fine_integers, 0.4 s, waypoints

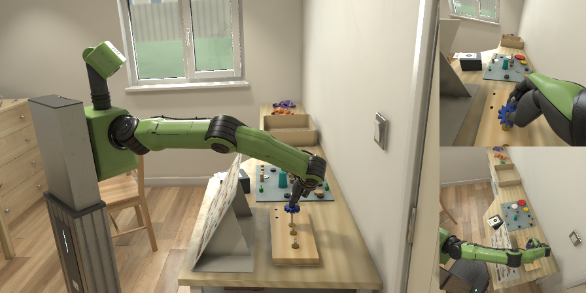R 415 -546 129, -11 38 -92, 93 36 3, 14, tips 15 32 124, 24 62 125, 6 61 125, -10 43 56. Base. Camera -541 -1222 737, 65 69 -32, 71 -70 -6
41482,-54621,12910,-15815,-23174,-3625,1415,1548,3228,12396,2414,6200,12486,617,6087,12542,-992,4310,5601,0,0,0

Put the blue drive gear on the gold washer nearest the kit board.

41482,-54621,11910,-16254,-22910,-3707,27,1643,4490,11995,2297,5624,12292,622,5334,12245,-989,4221,5596,-2,0,-2
